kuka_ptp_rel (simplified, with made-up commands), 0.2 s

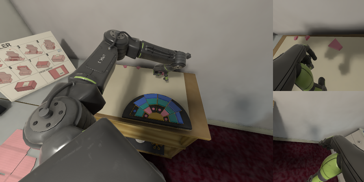R joints 76 42 -47 108 -123 103 -133, 520 -206 255, 0 0 -100, 100 0 0, 96, tips 15 -12 123, 21 106 124, 4 106 125, -13 107 122, -28 104 102. L joints 95 36 -112 81 64 -90 128, 577 314 64, 7 -1 -100, -21 -98 0, 32, tips 15 -14 109, 16 -79 110, 6 -44 74, -10 -41 66, -21 -39 60. Torso joints 311. Base. Head 44 49. Camera 79 55 537, 47 46 -75, 70 -72 0

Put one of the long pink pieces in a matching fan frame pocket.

R: PTP_REL {A1 -0.13, A2 0.05, A3 -0.01, A4 0.12, A5 -0.06, A6 -0.07, A7 0.05}
L: PTP_REL {A1 -3.17, A2 -5.69, A3 1.36, A4 -17.30, A5 0.98, A6 2.52, A7 -2.21}
L: GRIP(32.5)
SET_torso({t1 1.0})
